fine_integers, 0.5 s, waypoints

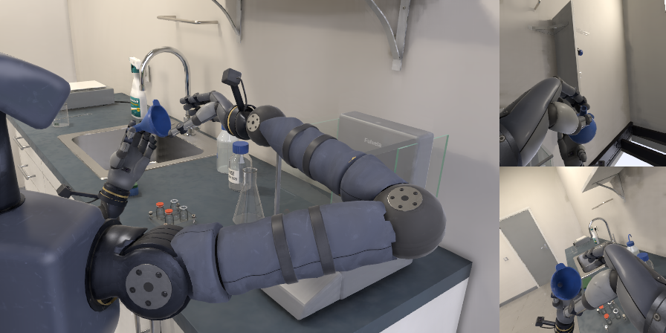R 439 -142 317, 8 93 -36, 95 4 32, 96, tips 15 -9 124, 21 103 125, 4 104 125, -13 104 122, -28 102 103. L 448 -33 280, -26 -44 86, -95 -4 -31, 8, tips 15 -36 124, 21 -57 125, 4 -61 126, -12 -51 121, -28 -55 109. Camera -433 -419 563, 92 14 -36, 16 -99 2
43928,-14239,31659,-13259,-17309,-12601,9600,1501,-927,12387,2109,10323,12505,397,10354,12527,-1251,10362,12167,-2813,10230,10326,44757,-3289,28017,1157,-5961,16409,828,1519,-3581,12429,2094,-5722,12497,376,-6096,12610,-1249,-5102,12102,-2795,-5479,10914

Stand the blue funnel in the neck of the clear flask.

43297,-11399,31622,-15188,-17937,-12717,8140,1514,139,12459,2099,9424,12584,399,9656,12525,-1246,9567,12164,-2817,9753,10576,44734,-3326,28010,1160,-5965,16400,0,1573,-5104,11911,2036,-4964,12264,435,-5213,12226,-1250,-5096,12103,-2787,-5475,10915
